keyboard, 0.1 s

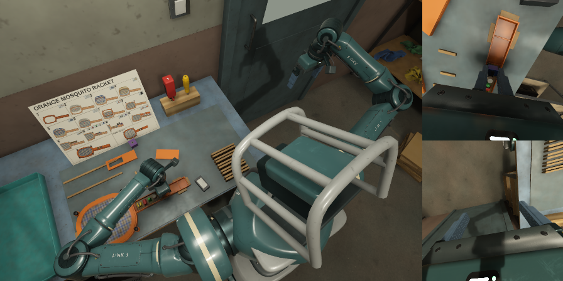R 376 664 611, 0 100 0, -88 0 -48, 110. L -165 911 250, 0 100 0, 52 0 -85, 21. Base. Camera 989, 3 89 46, 100 -3 0

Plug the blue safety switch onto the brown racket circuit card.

L> a4 f8 s3 e1 x21
